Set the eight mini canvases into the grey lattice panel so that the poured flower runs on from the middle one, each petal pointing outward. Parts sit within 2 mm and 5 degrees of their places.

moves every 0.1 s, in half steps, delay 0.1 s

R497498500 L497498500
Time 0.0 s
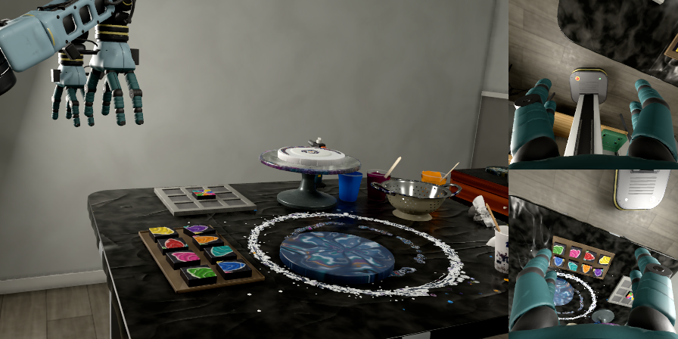C514 R435537491500600500431500573111t519434631i519566631m481566631r481434631e401515431 L386553576500600500569500428112t519566631i519434631m481434631r481566631e323507619

B502498497
B507491488
B514482475
B521472463
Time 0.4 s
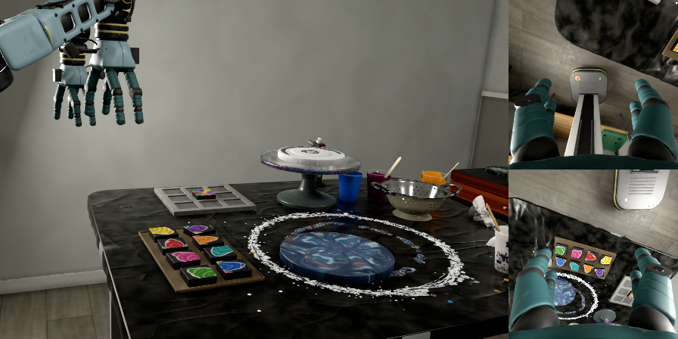C514 R437536487500600500434500575111t519434631i519566631m481566631r481434631e403515427 L391553573500600500566500425112t519566631i519434631m481434631r481566631e331507617

L507502496 B527464452
B533456443
B536451435
B539446429
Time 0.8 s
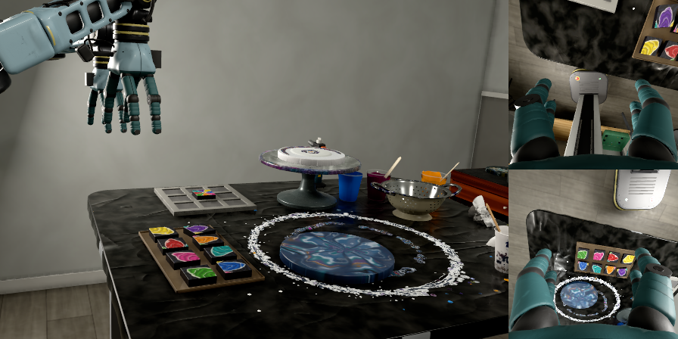C514 R454537462500600500446500584111t519434631i519566631m481566631r481434631e409515409 L421553554500600500554500416112t519566631i519434631m481434631r481566631e367507608

B540444426
B541443425
B540444426
B538446429
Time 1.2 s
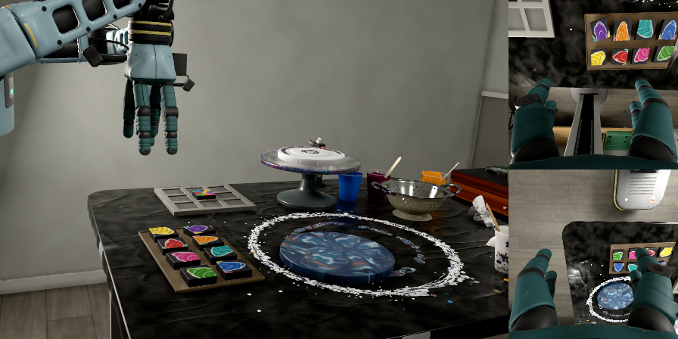C514 R467537424500600500465500594111t519434631i519566631m481566631r481434631e412515382 L455553521500600500535500406112t519566631i519434631m481434631r481566631e413507585

B535451435
B531457443
B526465453
B520473464
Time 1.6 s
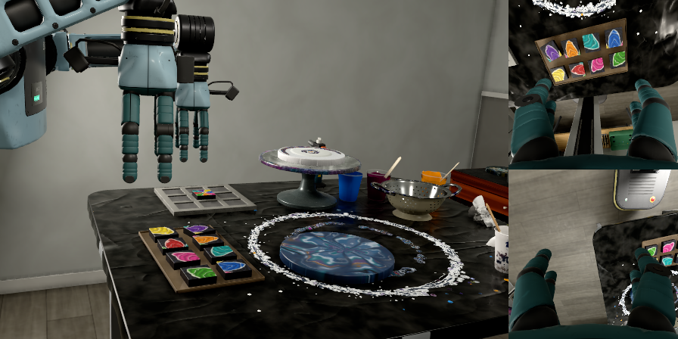C514 R471537393500600500481499598111t519434631i519566631m481566631r481434631e410515361 L476553491500600500519500402112t519566631i519434631m481434631r481566631e446507562

B514482476
B507491488
hold
hold
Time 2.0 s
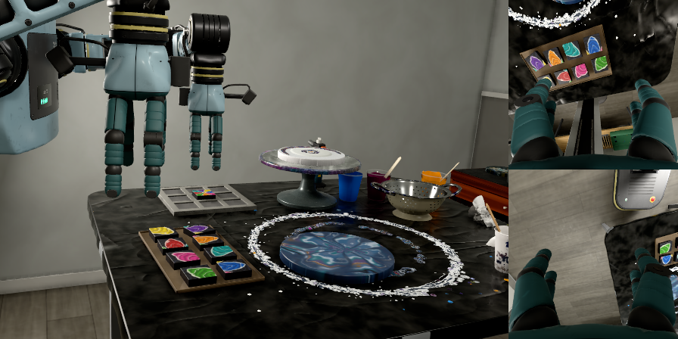C514 R472537385500600500486500599111t519434631i519566631m481566631r481434631e409515355 L480553482500600500514500401112t519566631i519434631m481434631r481566631e454507554

hold
hold
hold
L497502503500504500500t500490500i500510500m500510500r500490500
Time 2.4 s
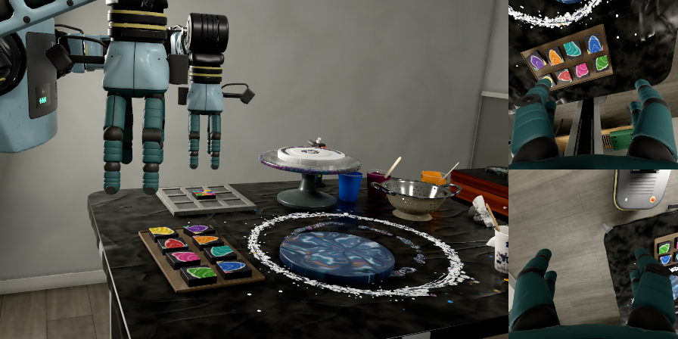C514 R471537385500600500486500599111t519434631i519566631m481566631r481434631e409515356 L480553483500600500514500401112t519566631i519434631m481434631r481566631e454507554

L493508510500510500500t500488500i500512500m500512500r500488500
L485524522500524500500t500489500i500511500m500511500r500488500
L477544533500542500500t500489500i500511500m500511500r500489500
L466568551500566500500t500489500i500511500m500511500r500489500
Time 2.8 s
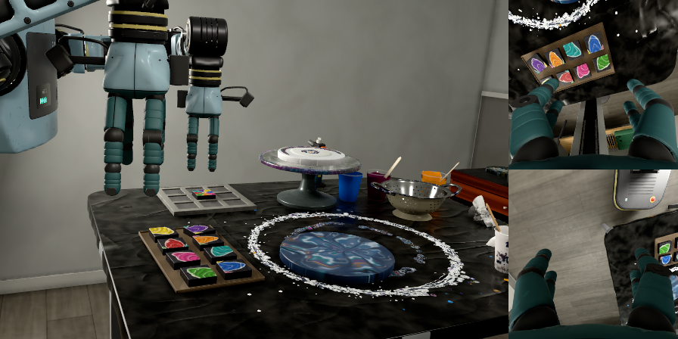C514 R471537385500600500486500599111t519434631i519566631m481566631r481434631e409515356 L479556485500600500503500400090t519553631i519446631m481446631r481553631e453509557

L458590565500588500500t500489500i500511500m500511500r500489500
L450604577500604500500t500490500i500511500m500511500r500489500
L445612583500612500500t500496500i500506500m500506500r500494500
L443616581500612500500t500485499i500523498m500523498r500477498
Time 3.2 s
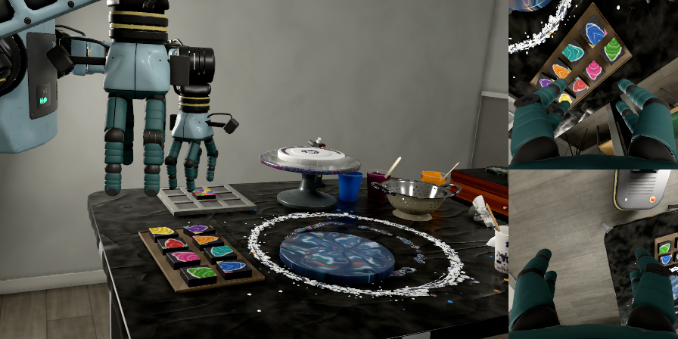C514 R471537385500600500486500599111t519434631i519566631m481566631r481434631e409515356 L472572496500600500452500412066t519540631i519458632m481458632r481541631e449516569

L446616578500608500500t500497500i500505500m500505500r500495500
L454614567500592500500t500485498i500522496m500522496r500478496
L462608555500574503500t500506500i500492500m500492500r500508500
L474592536501550501500
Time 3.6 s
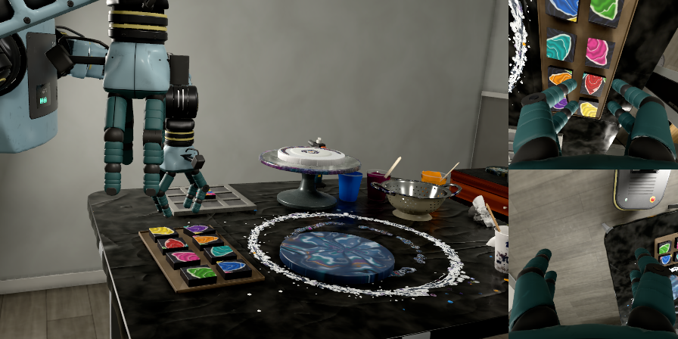C514 R471537385500600500486500599111t519434631i519566631m481566631r481434631e409515356 L464591507501600500413500450040t519530631i519474630m481474630r481526630e442523580

L484572523500530500500
L492548512500514500500
L496528504
hold
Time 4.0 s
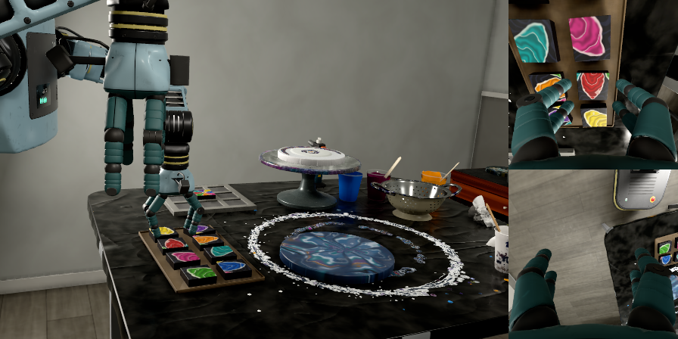C514 R471537385500600500486500599111t519434631i519566631m481566631r481434631e409515356 L462601510500600500408500462061t519539631i519461631m481461631r481538631e440527581

L499504501
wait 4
L497498503
hold
hold
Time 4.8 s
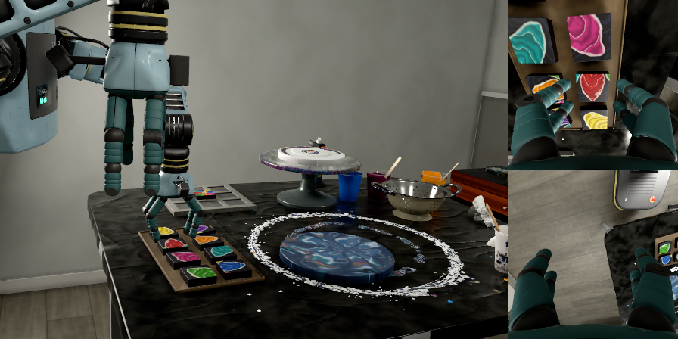C514 R471537385500600500486500599111t519434631i519566631m481566631r481434631e409515356 L462601510500600500408500462062t519539631i519461631m481461631r481539631e440527581

L496498502
hold
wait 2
L500504503
L500510503
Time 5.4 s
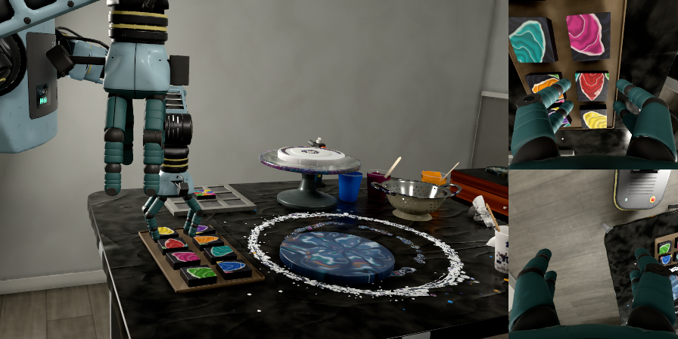C514 R471537385500600500486500599111t519434631i519566631m481566631r481434631e409515356 L462601510500600500408500462062t519539631i519461631m481461631r481539631e440527581

L499520504
L497526503
L497528503
L499526501
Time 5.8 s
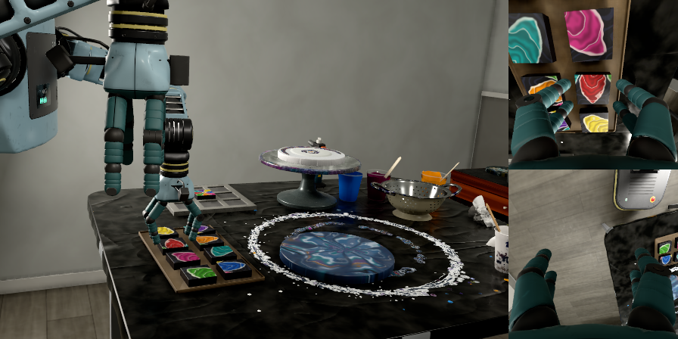C514 R471537385500600500486500599111t519434631i519566631m481566631r481434631e409515356 L462605511500600500408500462062t519539631i519461631m481461631r481539631e440529581

L499520501
L499514501
hold
hold
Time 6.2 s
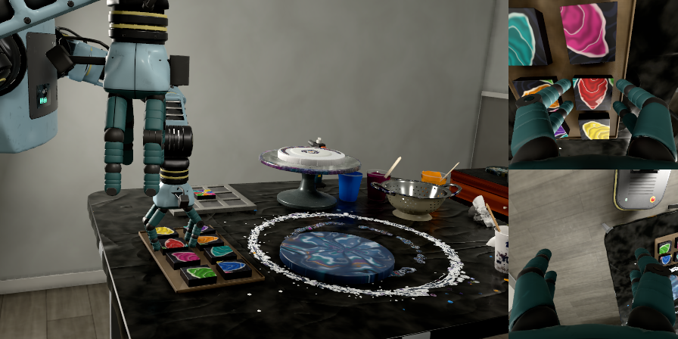C514 R471537385500600500486500599111t519434631i519566631m481566631r481434631e409515356 L462608511500600500408500462062t519539631i519461631m481461631r481539631e440530580

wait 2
Lt500495500i500505500m500505500r500495500
L499502501
Lt500495500i500505500m500505500r500495500
Lt500497500i500505500m500505500r500495500
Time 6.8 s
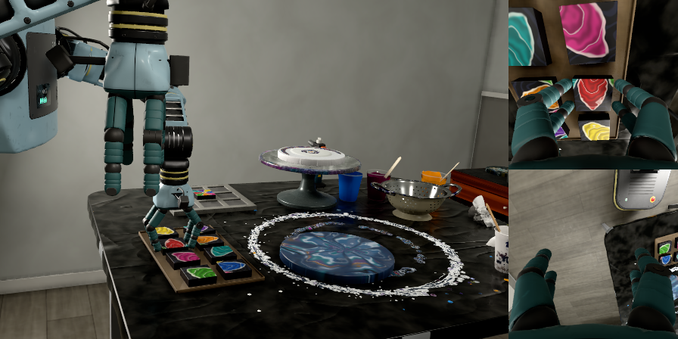C514 R471537385500600500486500599111t519434631i519566631m481566631r481434631e409515356 L462608511500600500408500462055t519535631i519464631m481464631r481535631e440530580

Lt500489498i500518497m500518497r500482497
Lt500481496i500530492m500530492r500470492
L497496500t500481495
L497488500t500485497i500523494m500523494r500476494
L497476500t500489498i500518496m500518496r500482496
L499462501t500492499i500514497m500514497r500486497
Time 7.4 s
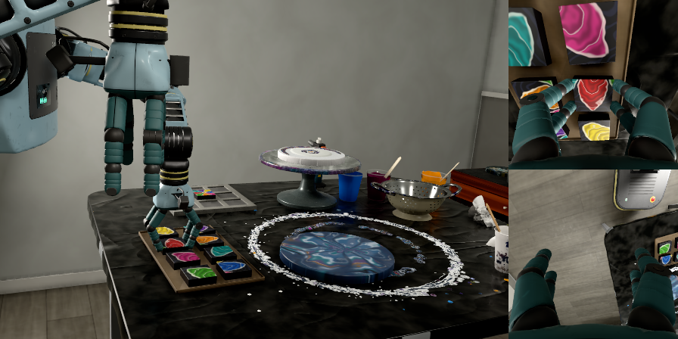C514 R471537385500600500486500599111t519434631i519566631m481566631r481434631e409515356 L462607510500600500408500462050t519533631i519467631m481467631r481533631e440530580

L497452509500496500500t500494499i500511498m500511498r500489498
L496448519500490500500t500495499i500510498m500510498r500490498
L494452541500480500500t500495500i500510499m500509499r500491499
L490462573500464500500t500494499i500511498m500511498r500489498
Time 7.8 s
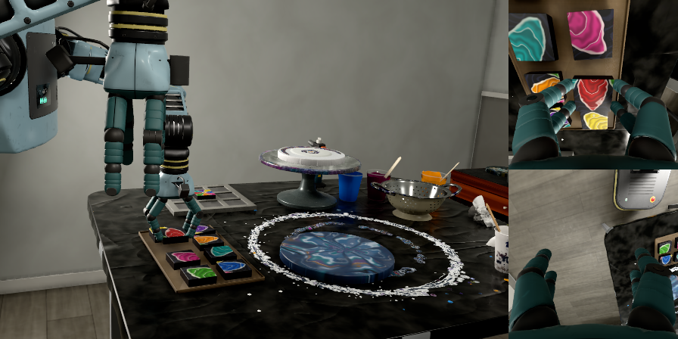C514 R471537385500600500486500599111t519434631i519566631m481566631r481434631e409515356 L462600512500600500409500459051t519534631i519466631m481466631r481534631e438526584

L488474607500448500500t500492499i500513498m500513498r500487498
L482486639500432500500r500486498
L480494662500420500500
L479498672500414500500
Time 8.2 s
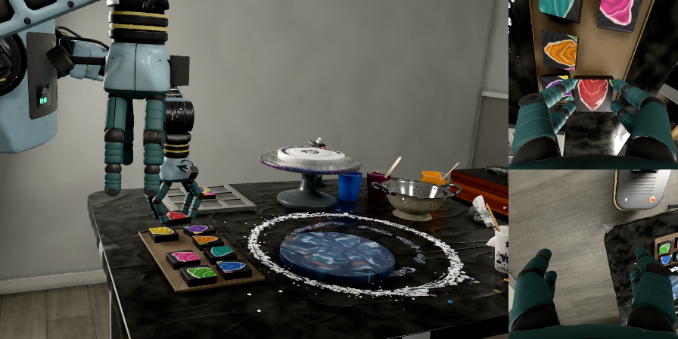C514 R471537385500600500486500599111t519434631i519566631m481566631r481434631e409515356 L461596529500600500424500434051t519534631i519466631m481466631r481534631e423523598

L479500678501412501500
L478500679501410501500
L480502680501410501500
L480502680501410501500t500493499i500512498m500512498r500488498
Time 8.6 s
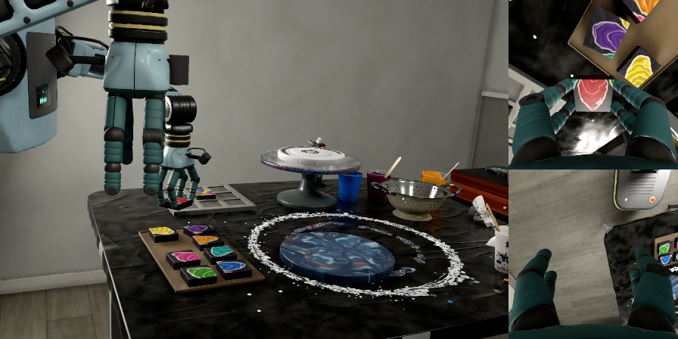C514 R471537385500600500486500599111t519434631i519566631m481566631r481434631e409515356 L457596558500600499465499406051t519534631i519466631m481466631r481534631e400519608

L479504678503412500500
L479508672503414500500
L481512655503424500500
L485518628501436501500
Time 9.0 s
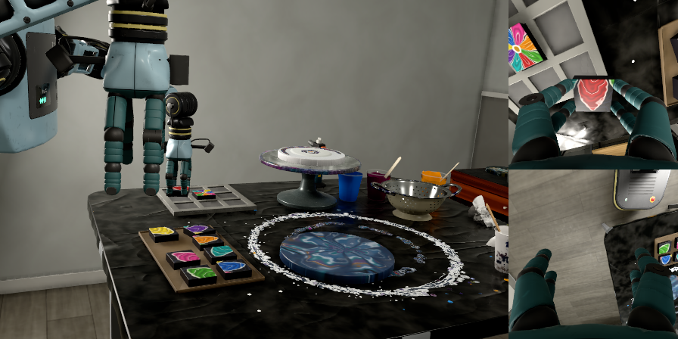C514 R471537385500600500486500599111t519434631i519566631m481566631r481434631e409515356 L454597586500600499514499401051t519534631i519466631m481466631r481534631e385515609

L488520592501454501500
L492522558503470500500
L494518530
L498514511
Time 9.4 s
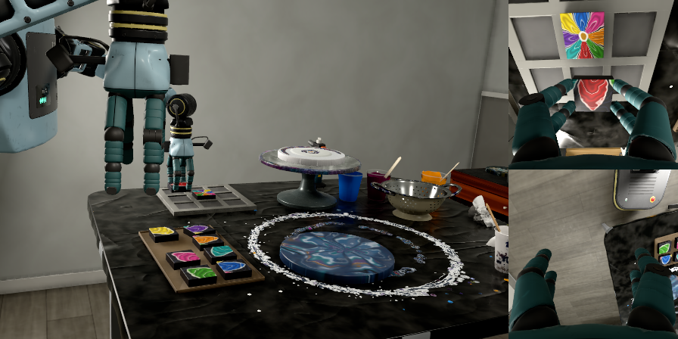C514 R471537385500600500486500599111t519434631i519566631m481566631r481434631e409515356 L453600601500600500539500408051t519534631i519466631m481466631r481534631e383515609

L499508504
L500504500
hold
L499500499
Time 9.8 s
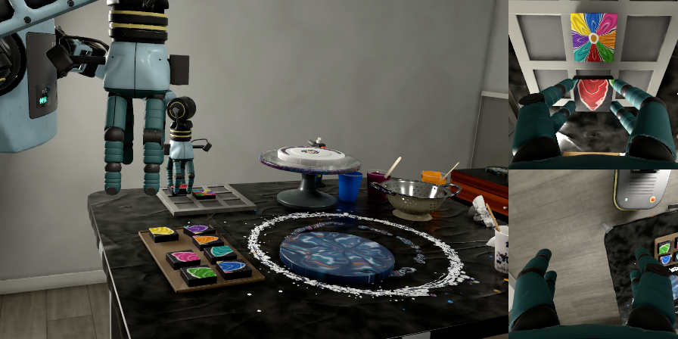C514 R471537385500600500486500599111t519434631i519566631m481566631r481434631e409515356 L453602602500600500540500408051t519534631i519466631m481466631r481534631e383515609

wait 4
L499498499
hold
hold
L499506499
L500512500
L500520500
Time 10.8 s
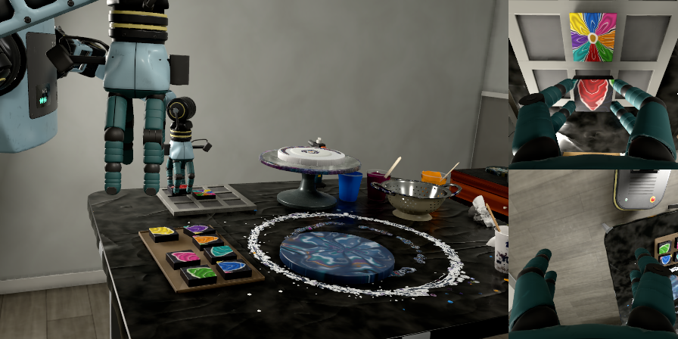C514 R471537385500600500486500599111t519434631i519566631m481566631r481434631e409515356 L453602602500600500540500408051t519534631i519466631m481466631r481534631e384515609

L501522501
L500522500
L499518501
L499514499
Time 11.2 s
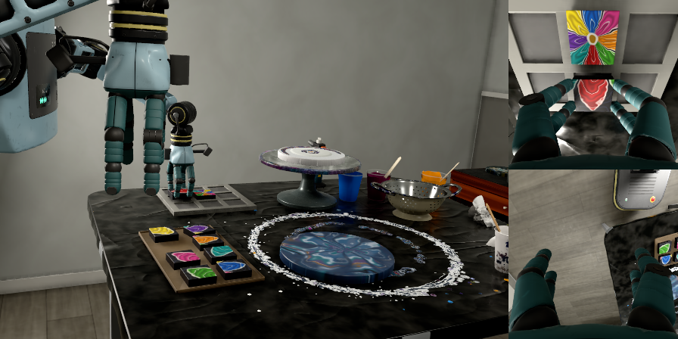C514 R471537385500600500486500599111t519434631i519566631m481566631r481434631e409515356 L453606602500600500540500408051t519534631i519466631m481466631r481534631e385516609

hold
L499506499
hold
hold
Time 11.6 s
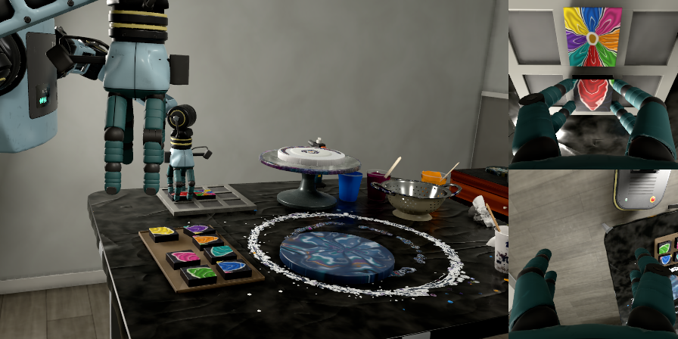C514 R471537385500600500486500599111t519434631i519566631m481566631r481434631e409515356 L453607602500600500540500408051t519533631i519466631m481466631r481533631e386516609

Lt500495500i500510499m500510499r500491499
Lt500498500i500503500m500503500r500497500
Lt500501500i500499500m500499500r500501500
Lt500503500i500497500m500497500r500503500
Lt500505500i500496500m500496500r500505500
Lt500504500r500504500
Li500498500r500504500
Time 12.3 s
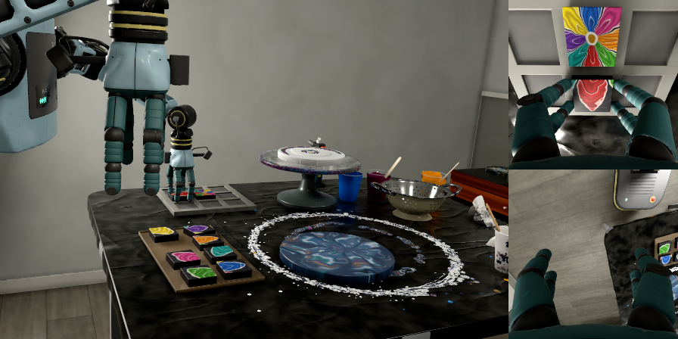C514 R471537385500600500486500599111t519434631i519566631m481566631r481434631e409515356 L453607602500600500540500408060t519538631i519462631m481462631r481536631e386516609

Lr500504500
L499498501
L499492501r500501500
L499484501
L497472500
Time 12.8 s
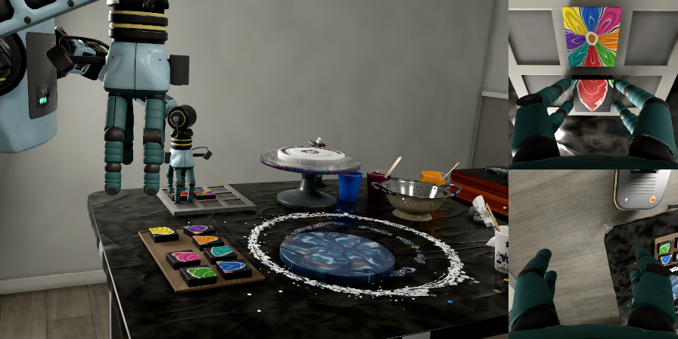C514 R471537385500600500486500599111t519434631i519566631m481566631r481434631e409515356 L453607602500600500540501408061t519538631i519461631m481461631r481539631e385516609

L498460496
L501452487
L503450476
L509458449
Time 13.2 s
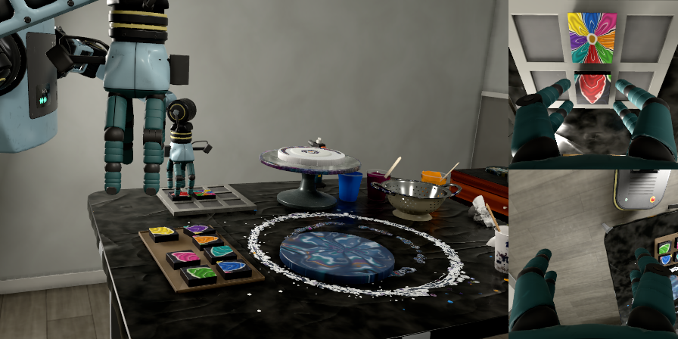C514 R471537385500600500486500599111t519434631i519566631m481566631r481434631e409515356 L453601601500600501540500408061t519538631i519461631m481461631r481539631e383515609

L517468417
L524482383
L529492360e572512499
L531498343
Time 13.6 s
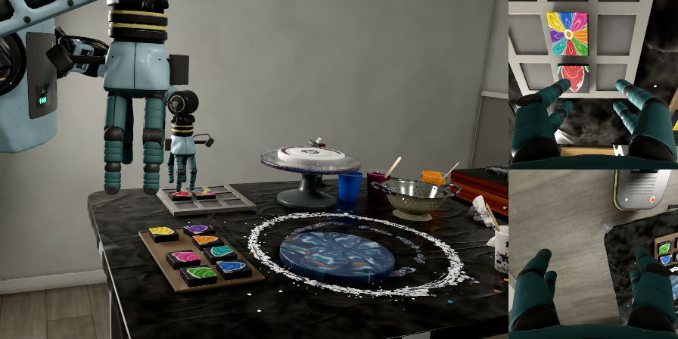C514 R471537385500600500486500599111t519434631i519566631m481566631r481434631e409515356 L456596587500600501540501408061t519538631i519461631m481461631r481539631e389516609

L534498337
L532498333
L532498333497498500500
L532498333e633520446
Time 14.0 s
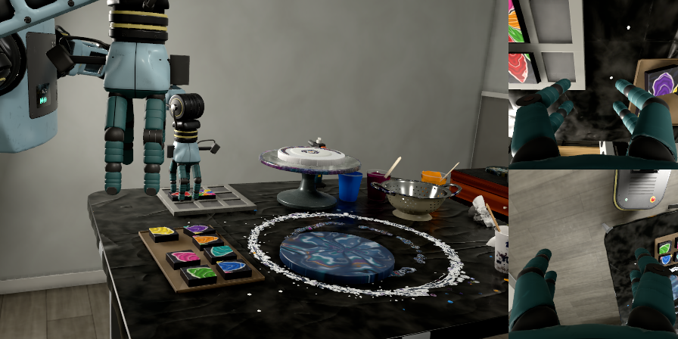C514 R471537385500600500486500599111t519434631i519566631m481566631r481434631e409515356 L462596561500600501540501408061t519538631i519461631m481461631r481539631e408520606

L532500333e632524432
L532500333e630524416
L532500333e624526402
L534498332e615522391
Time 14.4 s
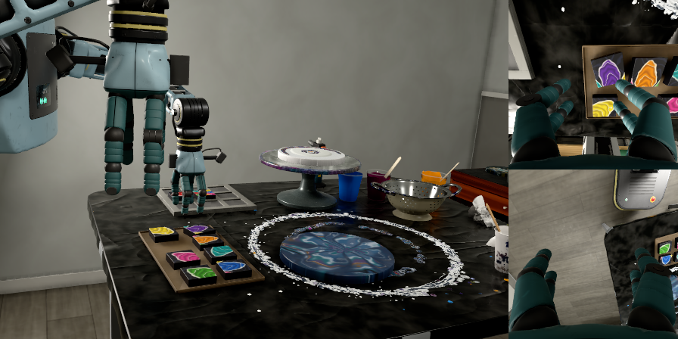C514 R471537385500600500486500599111t519434631i519566631m481566631r481434631e409515356 L468596534499600501541501409061t519538631i519461631m481461631r481539631e429523593

L532498333499498499500
L535498333
L534500335
L532506339
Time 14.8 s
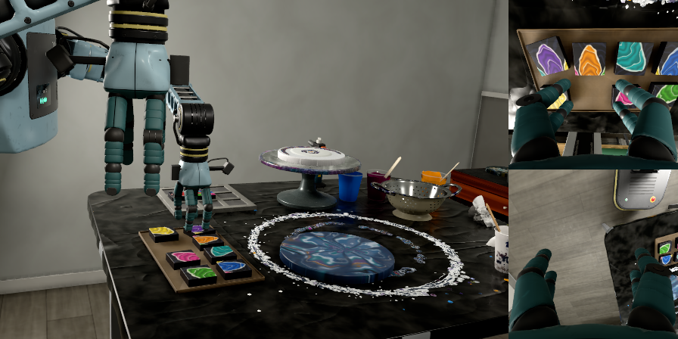C514 R471537385500600500486500599111t519434631i519566631m481566631r481434631e409515356 L474596507499600501541501409061t519538631i519461631m481461631r481539631e446527572

L530510348
L525516370
L520518396
L513520433
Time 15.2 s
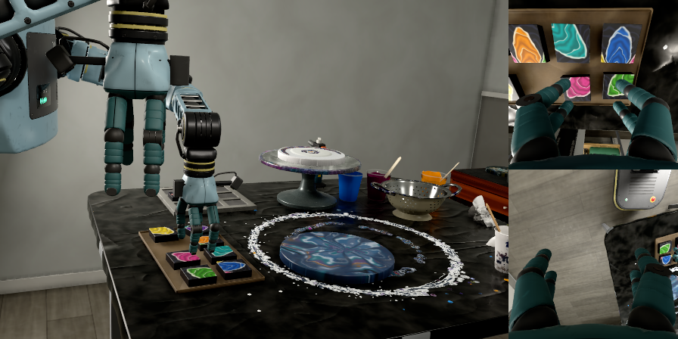C514 R471537385500600500486500599111t519434631i519566631m481566631r481434631e409515356 L478598483499600501541501409061t519538631i519461631m481461631r481539631e452530551

L507520463
L505518486
L501514496
hold
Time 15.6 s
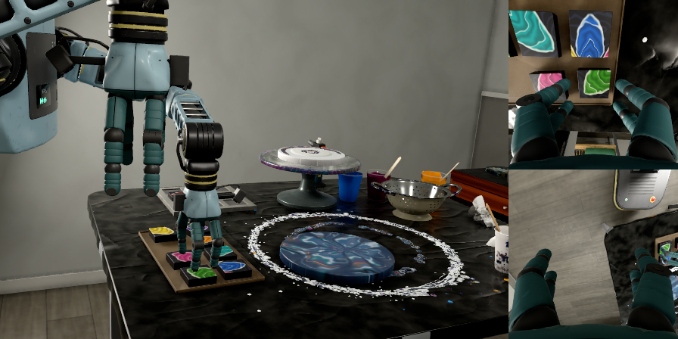C514 R471537385500600500486500599111t519434631i519566631m481566631r481434631e409515356 L480601476499600500542501409061t519538631i519461631m481461631r481539631e452531545

hold
hold
hold
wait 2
L499498504
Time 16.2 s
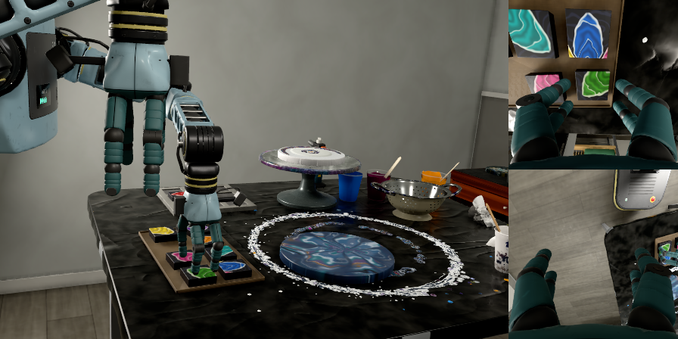C514 R471537385500600500486500599111t519434631i519566631m481566631r481434631e409515356 L480602475500600500541500409061t519538631i519461631m481461631r481539631e452532545

hold
hold
hold
L497504503
L499510504500498500500
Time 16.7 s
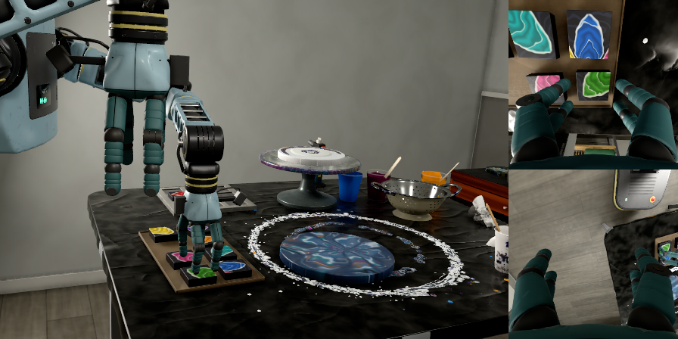C514 R471537385500600500486500599111t519434631i519566631m481566631r481434631e409515356 L480602476500600500541500409061t519538631i519461631m481461631r481539631e452532546

L499520504
L500524503
L499526501
L499524501
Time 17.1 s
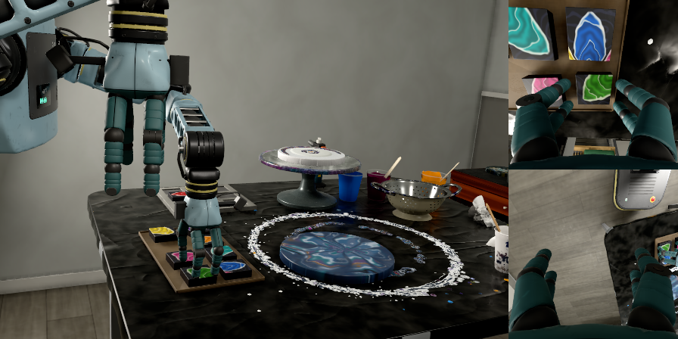C514 R471537385500600500486500599111t519434631i519566631m481566631r481434631e409515356 L480605476500600500542500409061t519538631i519461631m481461631r481539631e451533545

L499520501
L499514501
L499508501
hold
